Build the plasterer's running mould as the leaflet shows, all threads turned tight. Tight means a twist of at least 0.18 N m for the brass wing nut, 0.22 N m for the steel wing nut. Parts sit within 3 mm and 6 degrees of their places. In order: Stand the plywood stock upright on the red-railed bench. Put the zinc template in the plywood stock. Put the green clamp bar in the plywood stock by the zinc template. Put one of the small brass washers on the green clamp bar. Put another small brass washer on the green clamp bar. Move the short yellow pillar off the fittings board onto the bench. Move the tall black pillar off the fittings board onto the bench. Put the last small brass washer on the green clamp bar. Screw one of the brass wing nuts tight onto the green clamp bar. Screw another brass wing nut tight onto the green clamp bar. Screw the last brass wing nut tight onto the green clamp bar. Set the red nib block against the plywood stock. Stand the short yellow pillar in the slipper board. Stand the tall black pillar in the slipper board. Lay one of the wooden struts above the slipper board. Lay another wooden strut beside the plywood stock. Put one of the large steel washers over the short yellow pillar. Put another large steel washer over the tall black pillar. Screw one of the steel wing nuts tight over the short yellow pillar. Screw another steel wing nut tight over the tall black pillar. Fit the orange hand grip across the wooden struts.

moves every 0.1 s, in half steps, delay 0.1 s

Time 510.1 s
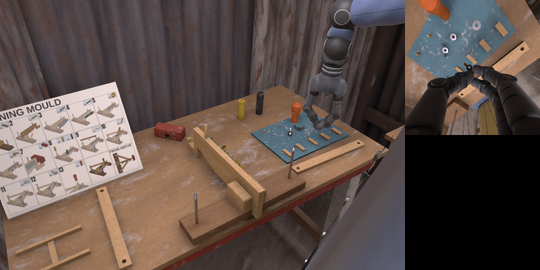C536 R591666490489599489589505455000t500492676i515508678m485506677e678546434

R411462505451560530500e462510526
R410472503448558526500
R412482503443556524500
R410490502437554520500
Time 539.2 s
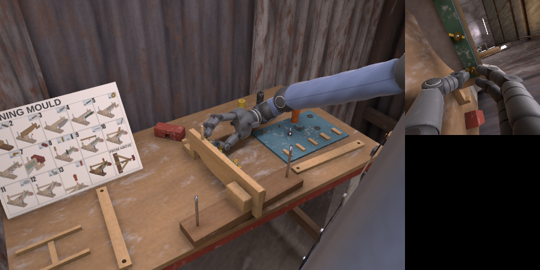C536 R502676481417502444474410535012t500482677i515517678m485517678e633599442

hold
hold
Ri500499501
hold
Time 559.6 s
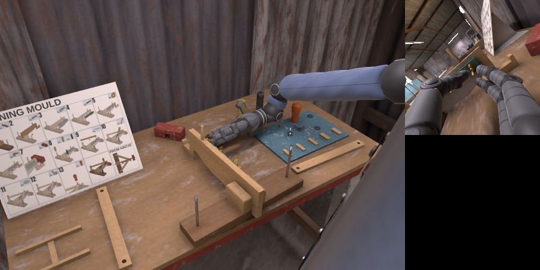C536 R507677481418502443451547574013t500481676i515517678m485517678e627605441

R496498501586500559500t500501500
R496498501586500559500
R495494504586498559500t500501500
R497494503586500559500
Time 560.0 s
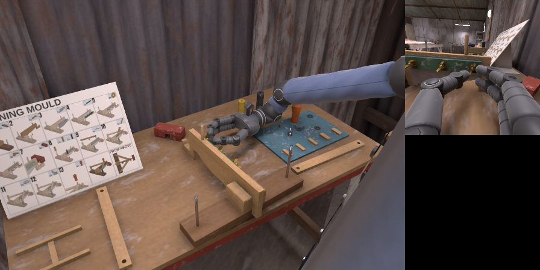C536 R507677482418502443444480581012t500482676i515516678m485517678e631601442

R496492499586500559500
R497494499586500559500
R498492501585500557500
R498490501585498557500
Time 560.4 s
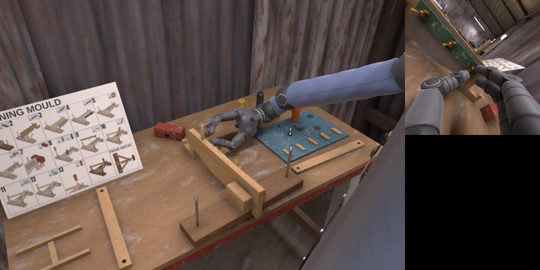C536 R506676483417502444467417545012t500482676i515516678m485517678e634599443

R499490498586498559500
R499490496584498560500
R501490496584500560500
R501490496580500555500
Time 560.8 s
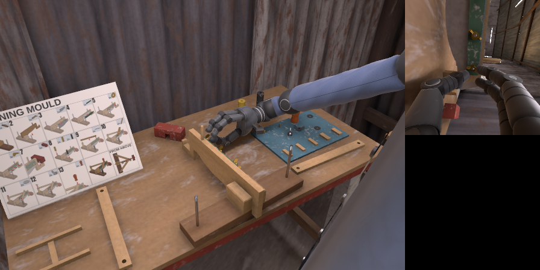C536 R506674483417502444514404475012t500482676i515516678m485517678e635596444

R501494496550500536500
R499494496517500513500
hold
hold
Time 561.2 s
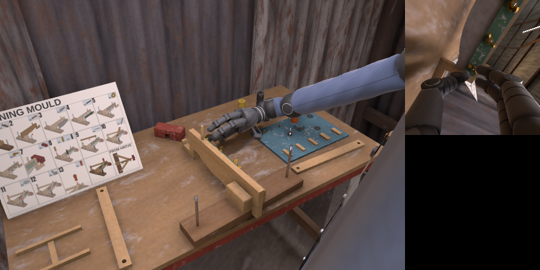C536 R506674483417502444524411461012t500482676i515516678m485517678e635595444

R499498496486500490500
R494498496472500480500
R489500491464500474500
R483500489464500474500
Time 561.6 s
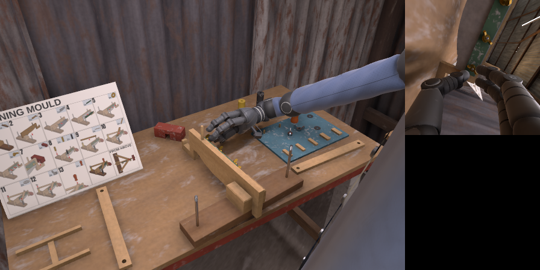C536 R504674482417502444511403480012t500482676i515516678m485517678e634596444

R483498489
R488496489494500494500
R493496492483500489500
R497498497467500478500
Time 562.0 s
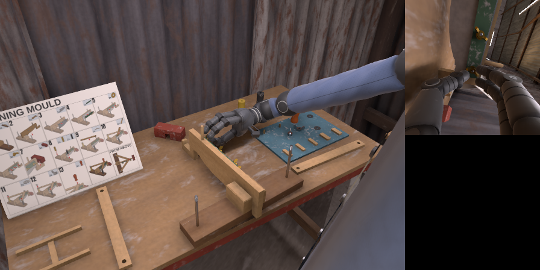C536 R502674481417502444504400491012t500482676i515516678m485517678e634597443

R499502498458500470500
R499500498460502471500
R499498496475502481500
hold
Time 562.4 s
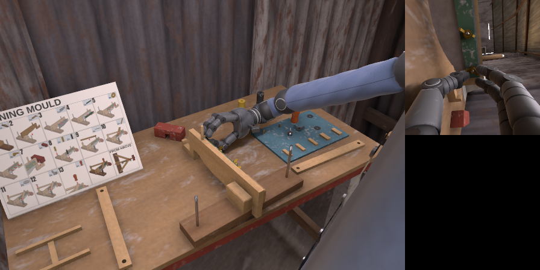C536 R502675481417502444485403518012t500482676i515516678m485517678e633599443

hold
R499498498480500486500
R499500498464500474500
R499500496472500480500
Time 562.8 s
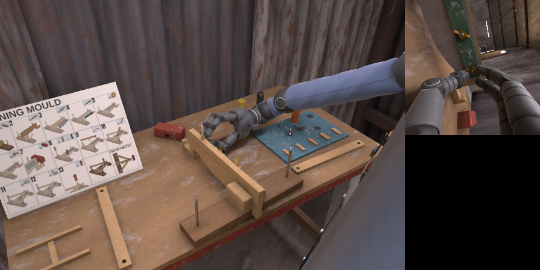C536 R502675481417502444476408532012t500482676i515516678m485517678e633599443

hold
R499496498
hold
R499496498497500497500i500501500
R501498496480500486500
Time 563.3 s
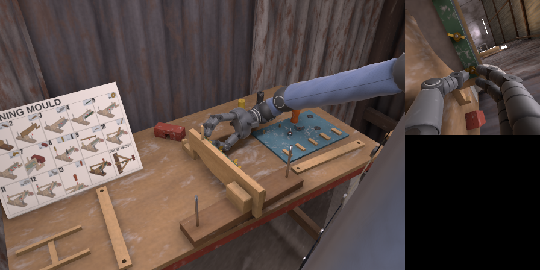C536 R502676481417502444472411537012t500482676i515516678m485517678e632599443

R501500496466500476500
R499498498475500481500
R499496498489500493500
hold
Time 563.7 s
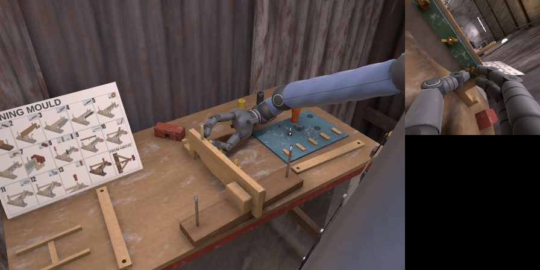C536 R502676480418502443463423551012t500482676i515517678m485517678e632600442

hold
R501498496480502486500t500501500
R501500496463502473500
R501500496471500478500
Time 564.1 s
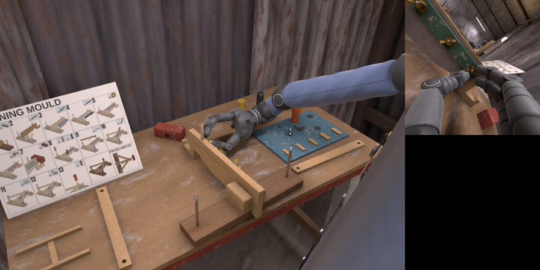C536 R502676480417502444458431559013t500482677i515517678m485517678e632601442

Ri500499500
Rt500501500
hold
R501496496497500499500
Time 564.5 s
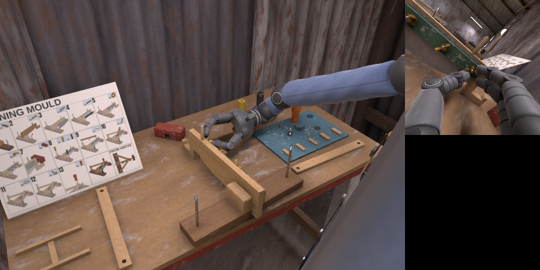C536 R502676480417503444454439565012t500482677i515517678m485517678e631601442

R501498496478500486500
R501498496464502474500
R500498494472502480500i500498500
R501496496
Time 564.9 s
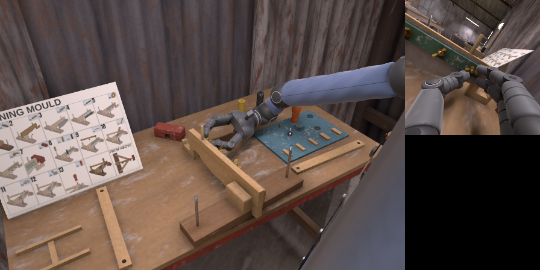C536 R503677480417502444448458575012t500482677i515517678m485517678e631603441

Ri500498499
hold
R499496496497498497500
R501496496480500486500
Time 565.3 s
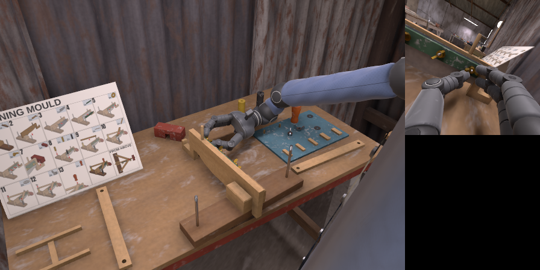C536 R503677480417502444448460575012t500482677i515516678m485517678e630603442

R501498496464502476500
R502498495473500482500
hold
R499496496499500498500t500500499i500499500
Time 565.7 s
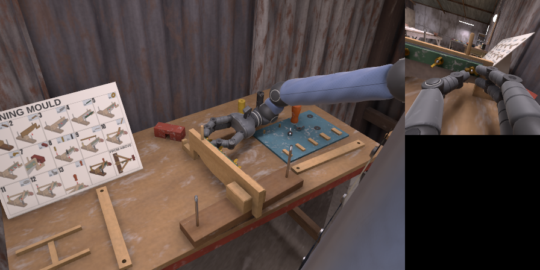C536 R503677480417502444444480581012t500482677i515516678m485517678e629604441

Ri500501500
Ri500501500
R501496497497500497500
R501496496480500486500
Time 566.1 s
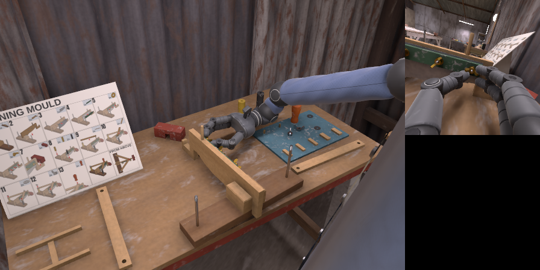C536 R503677480417503444444484581012t500482676i515516678m485517678e629604441

R501496496464500476500
R501498496472500480500
hold
hold
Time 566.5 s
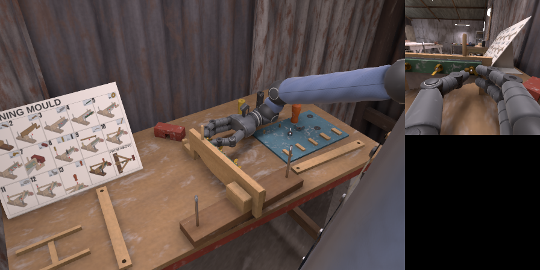C536 R503677479417503444444503583013t500481676i515517678m485517678e628605441

R500496494478500486500
R500496494461502473500
R500496494472502480500
hold
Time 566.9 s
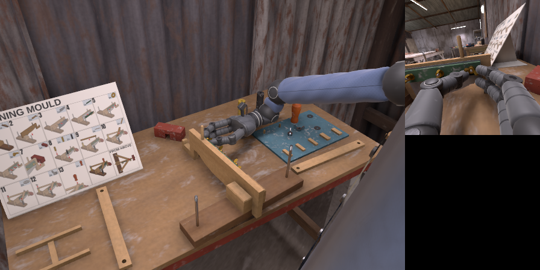C536 R503677479417503444446525581013t500481676i515517678m485517678e627607440

hold
hold
hold
R501494496478500486500e485496505
R501494496461500473500
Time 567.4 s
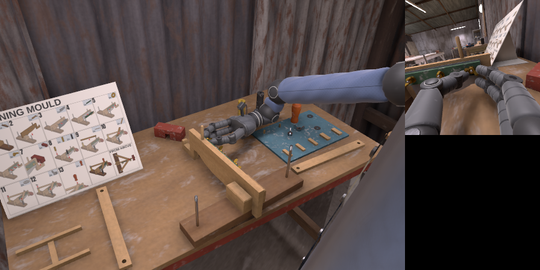C536 R503677479417502444447532579013t500481676i515517678m485517678e627607440

R501494496472500480500
R499496496489500493500
hold
hold
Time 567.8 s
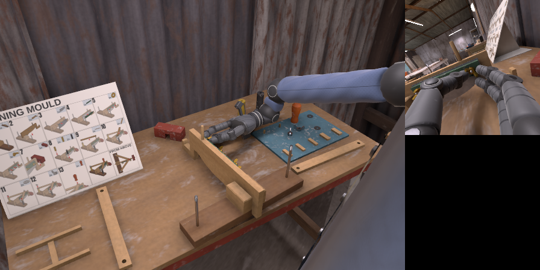C536 R504677479417502444451546574013t500481676i515517678m485517678e625607440

R500494494480500486500
R500494494463502473500
R500496494472502480500
R500496494489500493500
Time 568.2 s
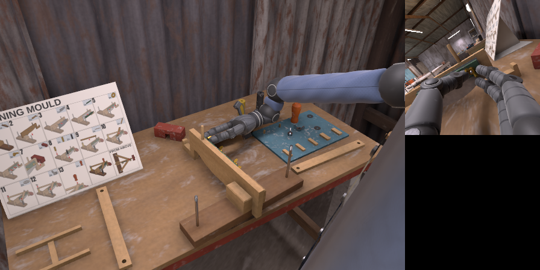C536 R504677478417503444458564564013t500481676i515517678m485517678e625609440

hold
hold
R500496494480500486500
R500494494461500473500
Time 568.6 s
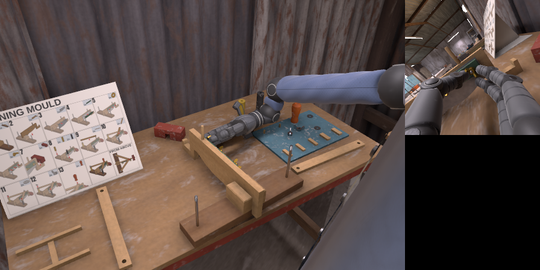C536 R504677478417502444459566563013t500481676i515517678m485517678e624609440

R500494494469500479500
hold
hold
hold
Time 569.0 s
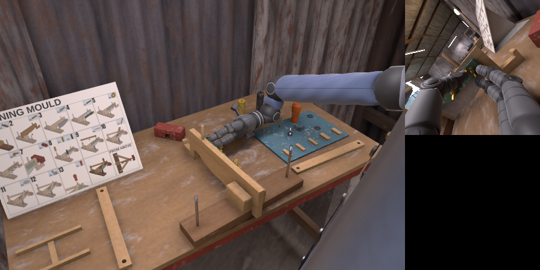C536 R504676478418502443468580550013t500482676i515517678m485517678e622610440

R498494494480502486500
R498494494461502473500e486502503
R500494494470500481500
hold
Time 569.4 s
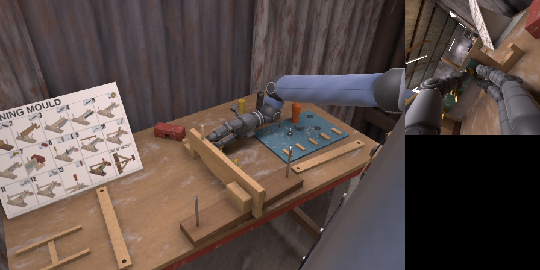C536 R504676478417502444478591536013t500481676i515517678m485517678e622611439

hold
R498494494480500484500
R498492494463502473500e489500504
R498492494472502480500e496498506
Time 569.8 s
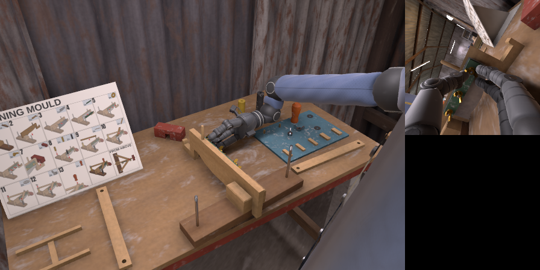C536 R504676478417503444489597521013t500482676i515517678m485517678e621612439

R500494494489500493500
hold
hold
R498498494525500519500
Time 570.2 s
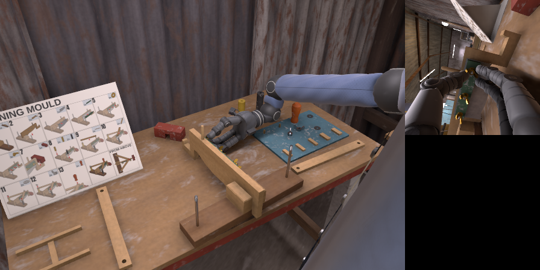C536 R504676478417502444492598516013t500482676i515517678m485517678e622611439

R499498496547500532500t500499500
R506498500536500524500i500501500m500501500
R515496506i500502500m500502500
R517498507
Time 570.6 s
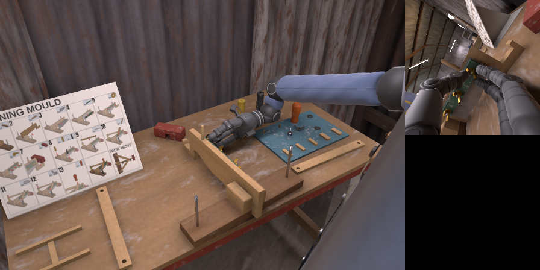C536 R506676479417502444477590538014t500481676i515517678m485518678e624609440

R513496506506500504500t500499500i500501500m500499500
R507500502536498524500t500500501i500499500
R500500500569498546500t500502500i500498500
R497498499583498558500t500501500i500499500
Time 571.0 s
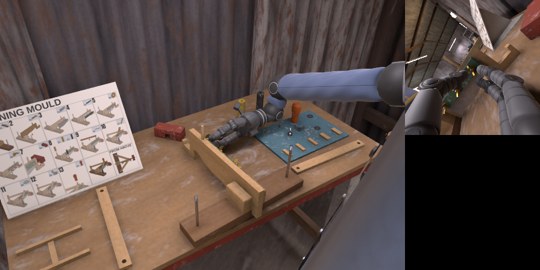C536 R507676481418502444462572559014t500481677i515518678m485517678e625606441

R497498499586498559500t500501500i500499500
R496498501586500559500
R494498502587500561500
R496496501587500561500
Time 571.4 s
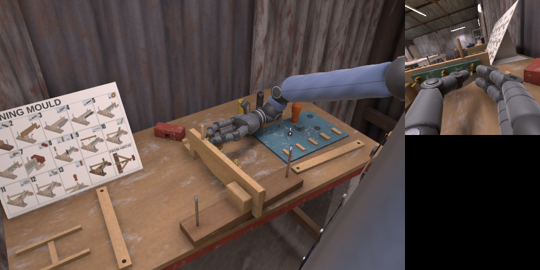C536 R507677481418502443444511582012t500482677i515517678m485517678e630602442

R496494501586500559500
R496494501586500559500
R496492501586498559500
R498490501586498559500
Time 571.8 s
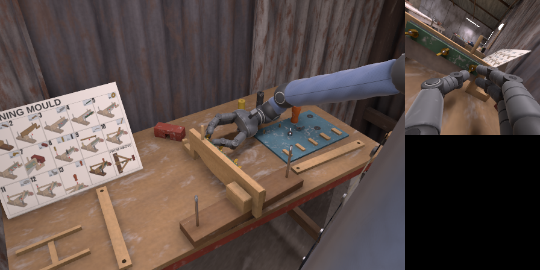C536 R506676482418502443459429557012t500482677i515517678m485517678e632599443

R497490499583500558500
R501490496583500558500
R501490497584500560500
R501490497586498559500i500499500
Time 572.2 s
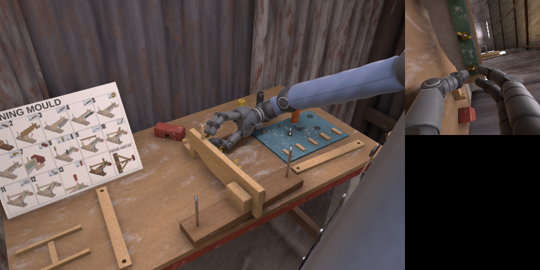C536 R506675483418503444492401507013t500482677i515517678m485517678e634597443

R498492494580498555500
R499492496550500536500
hold
hold
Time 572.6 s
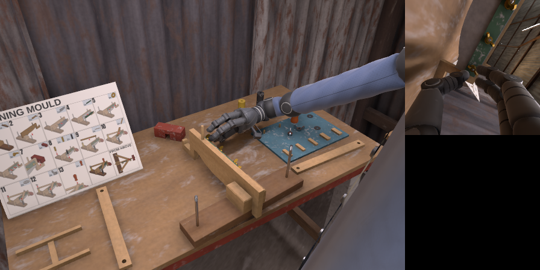C536 R506674483417503444523411462012t500482677i515517678m485517678e634595444

R501496496500500500500
hold
R499496498497500499500
R497496499486500490500
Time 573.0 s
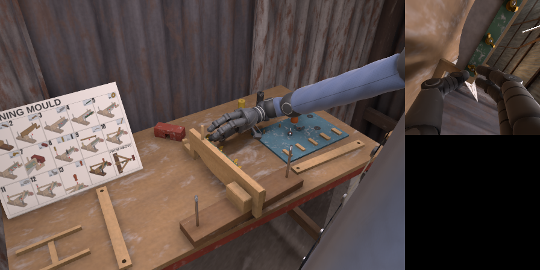C536 R506674483417502444523410462012t500482677i515517678m485517678e634595444

R497498497474500479500
R491500493466502474500
R485498488466502476500
R485496486480502486500
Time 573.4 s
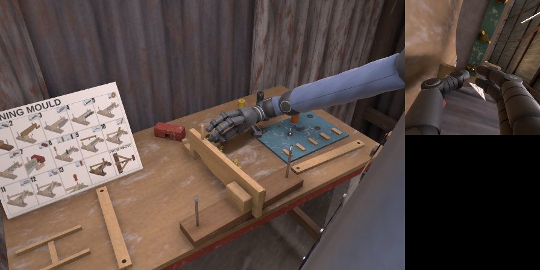C536 R504674482417503444509402481012t500482677i515517678m485517678e634596444

R488498489492500494500
R492500494478500484500
R494500496455502469500
R499500496446502461500
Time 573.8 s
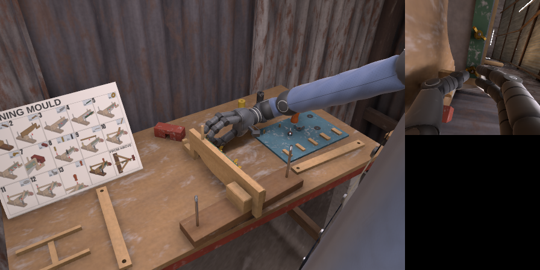C536 R502675481417503444494400504012t500482677i515517678m485517678e634597443

R501500497448500465500
R499498498467500478500e487506500
hold
R501496497t500501500
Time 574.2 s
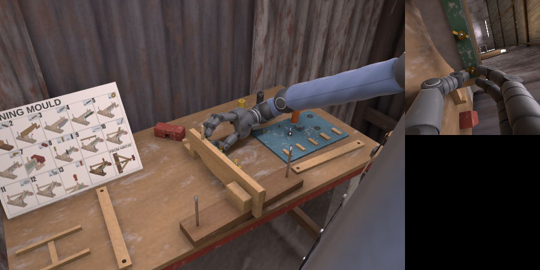C536 R502675481417503444477407529013t500481677i515517678m485517678e634598443

hold
R499498496495500498500
R501498496469502479500
R501500496446502461500
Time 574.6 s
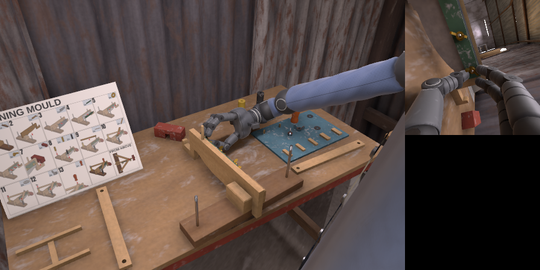C536 R502675481417503444472412538012t500482677i515517678m485517678e634599443

R501500496458500470500t500501499
R499498496483500489500
hold
hold
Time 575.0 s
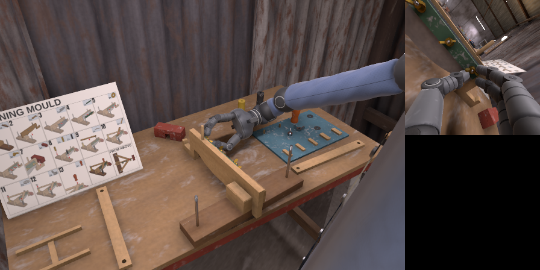C536 R502676480417503444461425554012t500482676i515517678m485517678e633600442

R501496496469500479500t500501500
R501498496441502459500
R501500496455502469500
hold
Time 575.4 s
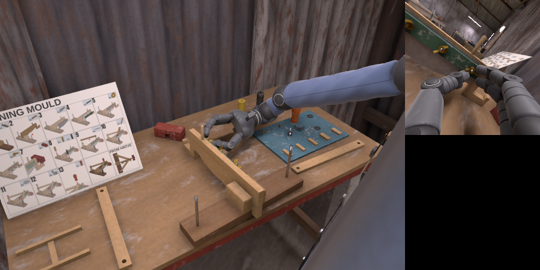C536 R503677480417503444450452572012t500482677i515517678m485517678e633601442

hold
hold
R501496496469500479500
R502498493441500459500
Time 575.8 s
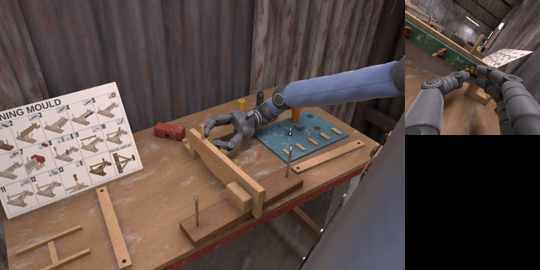C536 R503676480417503444448462576012t500482677i515517678m485517678e632602441

R502498493455500469500
Re490500501
hold
hold
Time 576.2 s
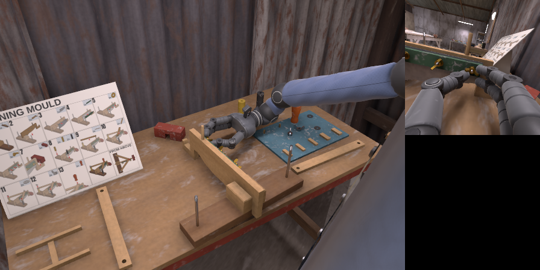C536 R503677479417503444444485582012t500482677i515517678m485517678e632602441

R499496498500500500500
R499496498494500496500
R501496496469502477500
R502496493445502462500
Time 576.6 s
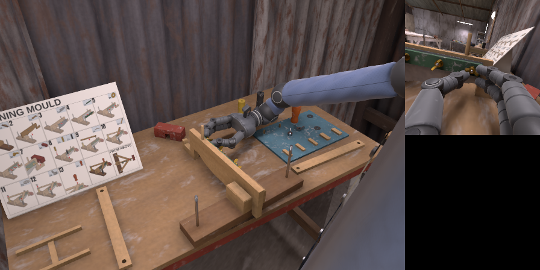C536 R503677479417503444444497583012t500482677i515517678m485517678e632603441

R502496493459502472500
R499496496483500489500
hold
hold
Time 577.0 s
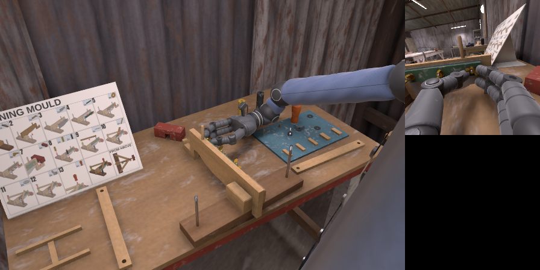C536 R503677479417503444446520581012t500482677i515517678m485517678e630605441

hold
R502496495469502479500
R502496493442502461500
R502494493455500469500
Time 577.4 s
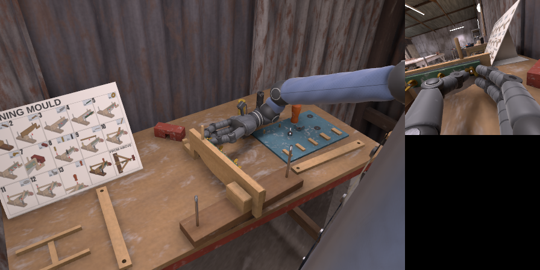C536 R504677479417503444451544575012t500482677i515517678m485517678e629606440

R499494496483500489500t500502499
R499496496
hold
R501496496494500496500
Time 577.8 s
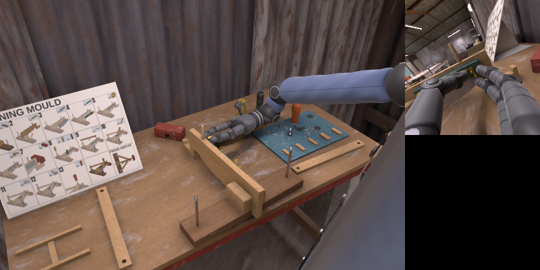C536 R504676478417503444453551572012t500482676i515517678m485517678e629607440

R501496496467500478500t500501500e485498505
R500494494445502462500
R500494494458502470500
hold
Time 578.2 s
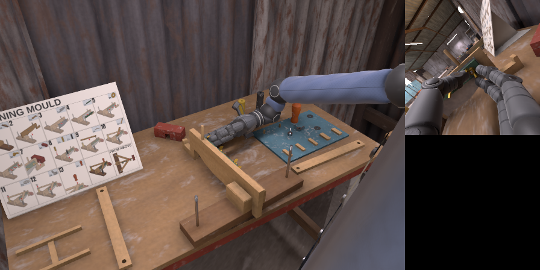C536 R504676478417503444466577554012t500482677i515517678m485517678e628609439

hold
hold
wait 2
R501494496469500479500
R501492496445500462500
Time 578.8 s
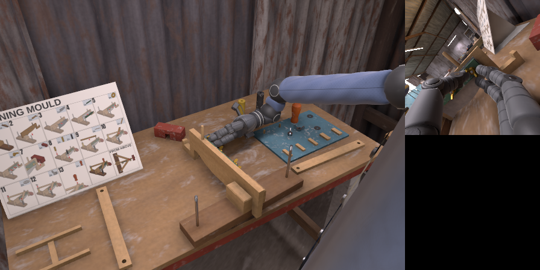C536 R504676478417503444468579552012t500482677i515517678m485517678e627609439

R499494496458500470500
R498494494483500489500
hold
Rt500500499
